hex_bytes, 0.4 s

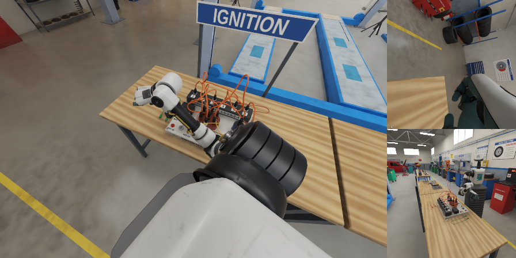R -220 460 453, -23 83 52, -96 -10 -26, 14, tips 17 27 106, 17 67 108, 6 44 74, -10 40 66, -21 39 60. Base. Head -50 55. Camera 664, 1 83 56, 100 -2 0

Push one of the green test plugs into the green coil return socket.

8047FE7F7800800800DAC800800800800800800800800800800800800800800800AF684F802800800
